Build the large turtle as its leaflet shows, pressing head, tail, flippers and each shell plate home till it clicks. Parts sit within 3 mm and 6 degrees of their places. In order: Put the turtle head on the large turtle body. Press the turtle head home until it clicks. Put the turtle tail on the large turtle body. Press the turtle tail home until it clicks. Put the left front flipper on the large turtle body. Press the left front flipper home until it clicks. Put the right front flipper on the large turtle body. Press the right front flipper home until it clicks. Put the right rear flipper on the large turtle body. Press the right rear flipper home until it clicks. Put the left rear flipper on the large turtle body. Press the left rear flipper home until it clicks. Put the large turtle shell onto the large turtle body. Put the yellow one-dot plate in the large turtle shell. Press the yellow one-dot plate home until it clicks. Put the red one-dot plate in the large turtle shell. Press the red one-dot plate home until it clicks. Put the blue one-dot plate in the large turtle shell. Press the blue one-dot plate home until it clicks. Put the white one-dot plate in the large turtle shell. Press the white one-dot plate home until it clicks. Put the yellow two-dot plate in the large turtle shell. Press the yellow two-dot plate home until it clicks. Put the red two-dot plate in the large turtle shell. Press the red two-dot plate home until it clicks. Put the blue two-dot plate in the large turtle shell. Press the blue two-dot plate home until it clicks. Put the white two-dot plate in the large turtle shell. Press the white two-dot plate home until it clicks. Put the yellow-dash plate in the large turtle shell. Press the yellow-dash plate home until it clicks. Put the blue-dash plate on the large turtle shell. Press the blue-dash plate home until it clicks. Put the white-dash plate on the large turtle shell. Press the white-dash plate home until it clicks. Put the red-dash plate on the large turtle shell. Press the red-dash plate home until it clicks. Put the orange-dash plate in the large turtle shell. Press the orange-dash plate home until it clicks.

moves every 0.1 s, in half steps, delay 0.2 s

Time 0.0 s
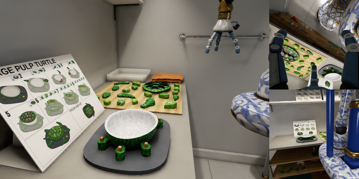C517 R611519491499600500483500401142t500418647i571541647m429541647e660436428

hold
R500494500
R500482500e500482500
R500466500e498464501
R500452500e500454500
R500448500e502456499
R500450500e502458499
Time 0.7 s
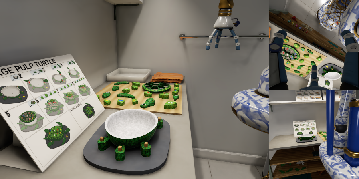C517 R611512491499600500483500401142t500418647i571541647m429541647e660431428

R500454500e500458500
R500458500e500458500
R500458500e500458500
R500462500e498458501
R500472500e496456501
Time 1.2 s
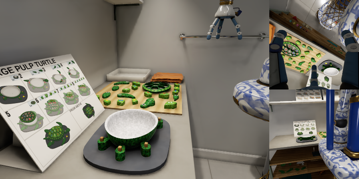C517 R612500491499600500483500401142t500418647i571541647m429541647e660420428

hold
hold
R500500500
hold
hold
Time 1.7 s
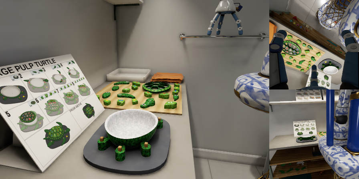C517 R612497491499600500483500401142t500418647i571541647m429541647e660414428

hold
R498500501500502500500
R491502499502508499500
R482506497502514499500
R473512496502522499500
R467516496504530499500
R460520492506536498500
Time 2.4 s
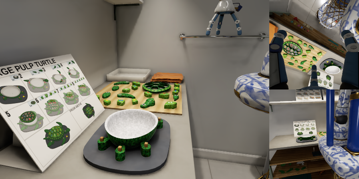C517 R609498491500600501476501403142t500418647i571541647m429541647e657414428

R452524488506542500500
R446530484507548502500
R443536481507554502500
R440542477505558503500
R436548472506562504500
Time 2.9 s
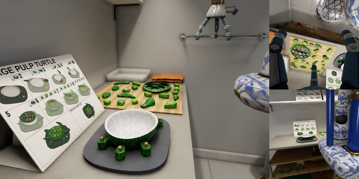C517 R597504488502600506443506418142t500418647i571541647m429541647e648413429

R436552466506566506500
R438556459504570507500
R441560454505572509500
R442564451503574510500
R449564447501574510500e447510505
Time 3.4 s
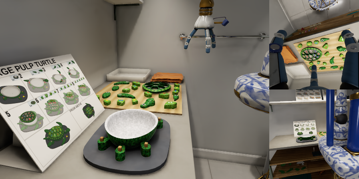C517 R581518479502600509407506464142t500418647i571541647m429541647e634414431

R454566441499574509500e447512506
R459564440499572509500e451514505
R465564438497572509500e453514503
R473562435496570508500e454516502
R478558440496566508500e459516503
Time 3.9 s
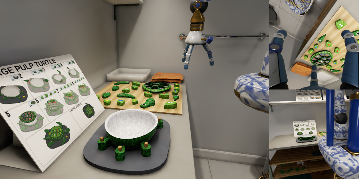C517 R569535464501600509404499529142t500418647i571541647m429541647e619418432

R483554440496562506500e461516502
R488548443493556504500e465514501
R492544448493550504500e469514502
R496538455495544504500e473512502
R498530461496538501500e480510502
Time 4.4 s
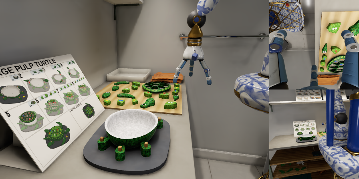C517 R564549448501600504435498576142t500418647i571541647m429541647e609422432

R498522469496530501500e484508501
R499518477496524501500e488506502
R501512485498516501500
hold
hold
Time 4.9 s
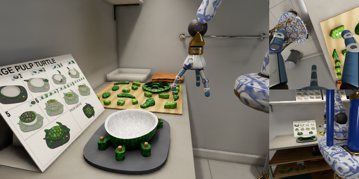C517 R563556440500600500459500591142t500418647i571541647m429541647e604424431

hold
hold
B505499499
B514496497
B524494494
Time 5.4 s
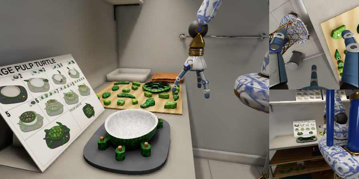C517 R563557439500600500461500592142t500418647i571541647m429541647e604424432

B532492492
B537490491
B540489491
B540489491
B538490491
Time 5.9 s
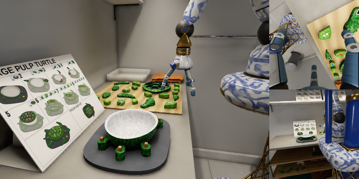C517 R548557449500600500463500593142t500418647i571541647m429541647e589424440

B533491492
B527493493
B518496496
hold
hold
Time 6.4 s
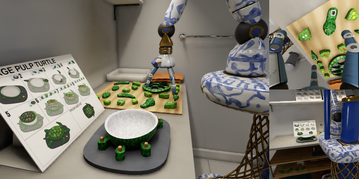C517 R535557459500600500466500594142t500418647i571541647m429541647e576424448

hold
hold
hold
R500490500t500505500i495497500m505497500
R500482500t500511500i491495500m509495500
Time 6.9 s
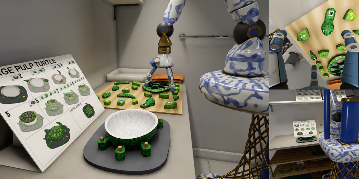C517 R534557459500600500466500594142t500418647i571541647m429541647e574424449

R498480501t500512500i490494500m510494500
R494484502t500510500i491495500m509495500
R489490504t500507500i491495500m509495500
R487498504t500505500i491495500m509495500
R485504505t500505500i491495500m509495500
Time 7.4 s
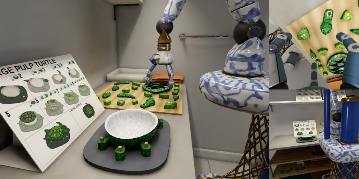C517 R533553459500600500466500594118t500433647i558533647m442533647e577423448

R483508506t500506500i491495500m509495500
R483514506t500507500i491495500m509495500
R479518507t500508500i491494500m509494500
R477522507t500508500i490494500m510494500
R475524508t500508500i490494500m510494500
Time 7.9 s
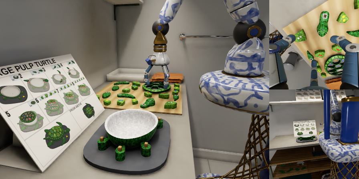C517 R528555461500600500466500594091t500442647i545526647m455526647e572425450

R473526509t500508500i495498500m505498500
R473528509t500508500i495498500m505498500
R477528507t500510500i497498500m503498500
R481526506t500502499i494497499m506497499
R485524505t500512498i483490495m517490495
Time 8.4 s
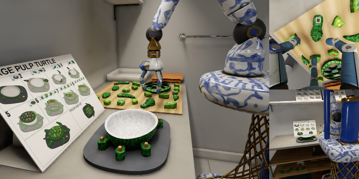C517 R522563463501600500466500594069t500455647i535521647m465521647e564431452

R490522503t500504500i499500500m501500500
R494518502t500509499i494496498m506496498
R496516501t500499501i508504502m492504502
R498510501
hold
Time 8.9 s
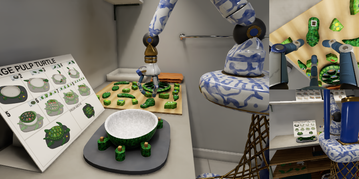C517 R519568464500600500466500594051t500464646i527516645m473516645e560435453

hold
hold
R503512495498506501500
R503526491498512501500
R501534491500512500500
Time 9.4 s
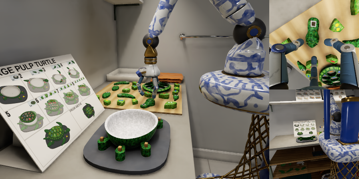C517 R519569463500600500467500594061t500461647i533519647m467519647e558436453

R500534494500510500500
R501532497
R502528499
R500518500
hold
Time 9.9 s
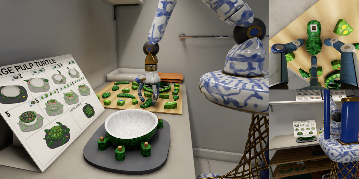C517 R519578462500600499474501597061t500461647i533519647m467519647e553442453

hold
Ri501501500
Rt500503500i498499500m502499500
Rt500509500i493496500m507496500
Rt500502500i498499500m502499500
Rt500506498i492495498m508495498
Rt500511496i485492495m515492495
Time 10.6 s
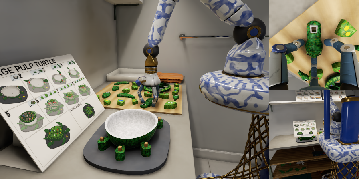C517 R519579462500600499474501597053t500466647i530517647m470517647e552442453

Rt500516495i481489493m519489493
R500496500
R499482498
R498468494
R494464489500496500500
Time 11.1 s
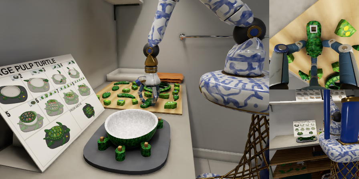C517 R519577462500600499474500596047t500469646i527516646m473515646e553441453

R488464481500490500500
R481466473500482500500
R476468464500474500500
R471470455500464500500
R464472447500458500500
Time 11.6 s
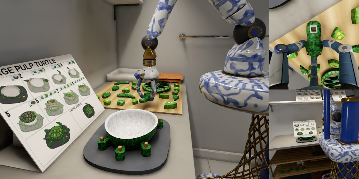C517 R516568456500600500462500593047t500469646i527516646m473515646e557436449

R459474438499452498500
R456476436499452498500
R463482445500464500500
R473492454498478501500
R482506470
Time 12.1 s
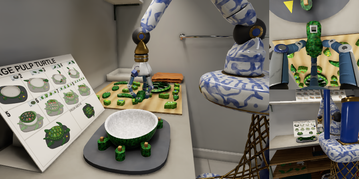C517 R506562441501600500430500571047t500469646i527516646m473515646e557436443

R489518485
R496514495500500500500
hold
R500500500
hold
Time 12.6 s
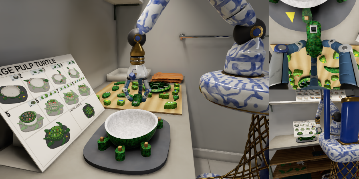C517 R503564436501600500427501568047t500469646i527516646m473515646e554439441

R499500498t500516494i479488491m521489491
R507502489t500523491i471484485m528485485
R513506477502502499500t500524490i470483484m529484484
R516508472
R515508474504502499500
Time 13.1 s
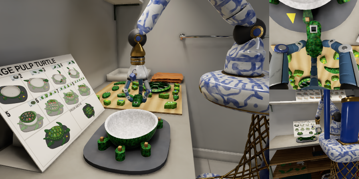C517 R505565434501600500427501569046t500470646i527516646m474515646e554439439

R508508487504500499500
R503508495504500499500
R499508498504500499500
R500506500506500500500
R499506498506500500500
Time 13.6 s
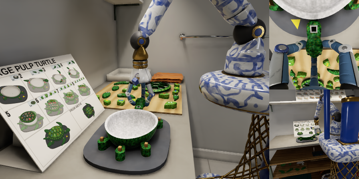C517 R507567431502600503428499569046t500470646i527516646m474515646e554440435

R499506498506500498500
R499508498508500498500
R497510499508500499500
R499510498506500500500
R500508500504500499500
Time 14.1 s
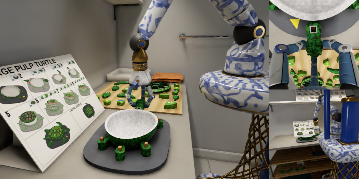C517 R507569430503600509428496569046t500470646i527516646m474516646e553441431

R498506501
R498506501
hold
hold
Rt500512496i484490494m516491494
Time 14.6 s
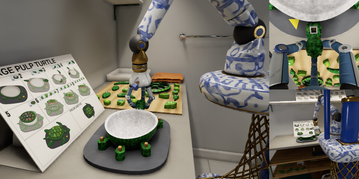C517 R507570430503599510427496568045t500470645i527516645m474516646e552442430

R498502501t500499500i499500500m501500500
Ri501500500m499500500
R500500500t500499500i501501500m499501500
Rt500499500i501501500m499501500
R500496500t500498500i502501500m498501500
R500484500t500497500i502501500
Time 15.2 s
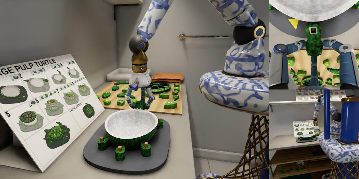C517 R507570430503599510427496569050t500468646i529517646m472517647e552442430

R500470500m497501500
R500460500t500498500i502501500
R500460500t500498501m498501500
R500474500t500498501
Ri501500501
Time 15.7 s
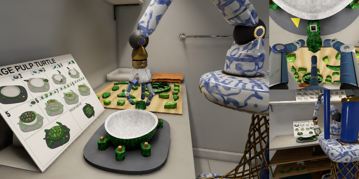C517 R506563430503599510427495569056t500464646i531519646m469518647e556438430

R500498500t500499500m499500500
hold
Rt500503500i498499500m502498500
R499500496t500505500i495497500m504497500
R498500492
R496500489498500501500t500505500i495497500m505498500
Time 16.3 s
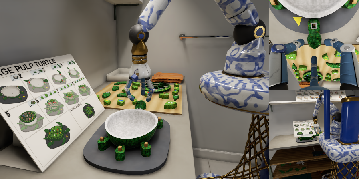C517 R507561430503599510427495569057t500464647i532519647m468518647e557437430

R498500488496502501500t500505500i495497500m505498500
R498500486496502501500t500505500i495497500m505498500
R497498484496500501500t500505500i495497500m504497500
R496498480494498502500t500505500i495497500m504497500
R496500480492500502500t500505500i495497500m504497500
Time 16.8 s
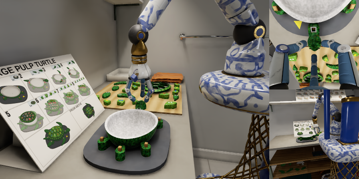C517 R506561427503600508428496569041t500472647i525514647m475515647e557437430

R494500481492500502500t500505500i495497500m504498500
R494500483494500502500t500505500i495497500m505498500
R496500482494500502500t500505500i495497500m505498500
R497500484t500505500i495497500m504497500
R498500488496500501500t500505500i495497500m504497500
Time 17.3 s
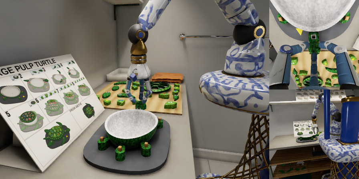C517 R505561422501600503428499569026t500479647i518510647m481511647e557437431

R498500488t500505500i495497500m504497500
R499500490498500501500t500505500i495497500m505498500
R498502492498500501500t500505500i495497500m505498500
R499520496t500505500i495497500m505497500
R500538500t500505500i495497499m505497500
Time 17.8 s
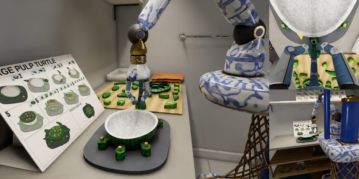C517 R504561418500600501428500569011t500487647i511506647m487508647e556438430

R500540500t500505500i495497499m505497500
R500532500t500505500m505497499
R503528501t500505500m504498500
R503530501t500511494i486492492m512493493
Rt500521487i474485480m524486482
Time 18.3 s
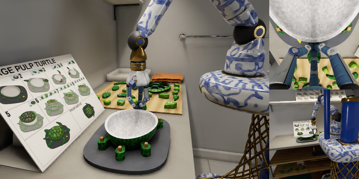C517 R504568418500600500428500569000t500492647i507504647m494504646e553441429

R501528504t500528480i466480469m532481470
R499508504m531482471e498504507
R499488504
R499476504
R501470502
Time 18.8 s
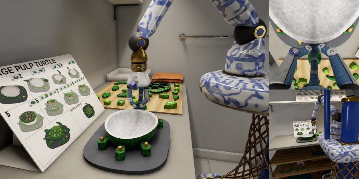C517 R504568418500600500428500569000t500494646i505503646m495503646e553441431

R500480500
hold
hold
hold
R503484503t500522485i472484475m527485476
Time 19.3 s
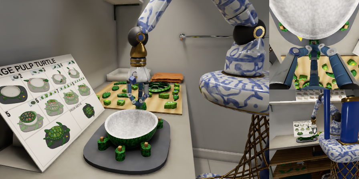C517 R504563418500600500428500569000t500494646i505503646m495503646e555439431

R507470510t500503494i491494490m508495490
R521468525500494500500t500485499i515508499m484508499
R534478540500486500500t500473501i525514501m476514501
R550494557500474500500
R561504571500462500500i516509502
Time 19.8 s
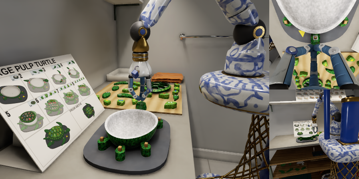C517 R508558423500600500425500566017t500482645i514507644m486507644e560434434

R569510583499450498500t500495500
R576514591499440498500i501501500m498501500
R579516594499434498500
R581518594500430500500
R580516592500430500500t500501500i499500500m501500500
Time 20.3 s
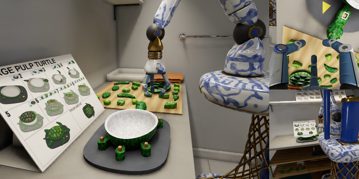C517 R526561445500600500403500525051t500467647i529516647m471516646e568428449

R581516594499430498500
R579516594499432498500
R578518591500438500500
R574518585502448499500
R564520574502460499500
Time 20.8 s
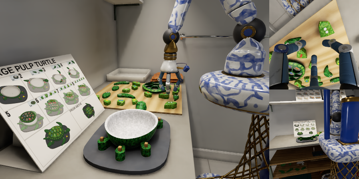C517 R546565469499600499406499465049t500468647i528516647m472516646e577427467

R544524553502474499500
R527526531
R511518513
hold
R500500500499500498500
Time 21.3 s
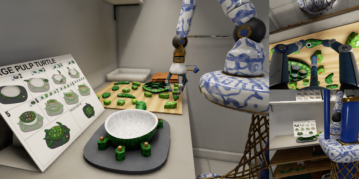C517 R556571482499600500415499447049t500468647i528516647m472516646e579430477

hold
R500500500500500500500
hold
hold
R504514505t500498500i501501500m499501500
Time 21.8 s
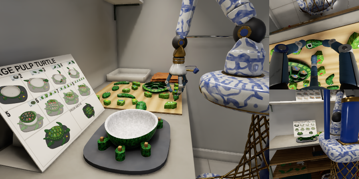C517 R556571482500600500416500447049t500468647i528516647m472516646e579431477

R507530508
R505538509
R501534504
R497522497502502499500
R493508492
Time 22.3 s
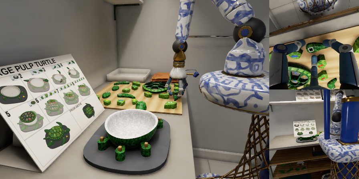C517 R557578483500600500415500447052t500466647i529517647m471517646e572436479

R493502492
hold
hold
Rm499501501
Rt500503500i498499500m502500500
